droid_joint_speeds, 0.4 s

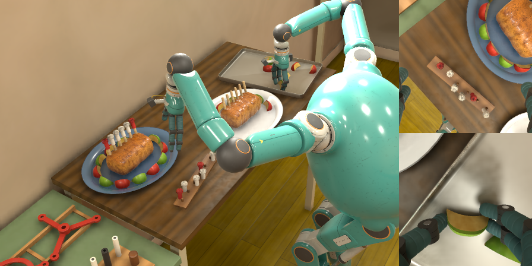R joints 125 92 -93 127 -78 80 -80, 418 -268 872, -1 -1 -100, 76 -65 0, 39, tips 0 -28 145, 12 24 146, -12 31 147. L joints 147 108 -85 102 -78 110 -15, 438 450 1090, 18 11 -98, 75 -66 7, 126, tips 0 75 145, 12 -74 147, -12 -74 147. Torso joints 365. Base. Camera -394 1415 2048, 47 -64 -61, -83 -56 -6

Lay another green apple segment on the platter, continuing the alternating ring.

[0.18, -0.07, 0.17, 0.02, 0.22, 0.21, 0.17, 0.81, 0.000, -0.007, 0.003, 0.000, 0.004, 0.000, 0.000, 0.006, 0.001, 0.00, 0.00, 0.00, 0.00, 0.00, 0.00, 0.00, 0.00, 0.000, 0.000, 0.000, 0.000, 0.000, 0.000, 0.000, 0.000, 0.000, 0.000, 0.000, 0.000, 0.000]
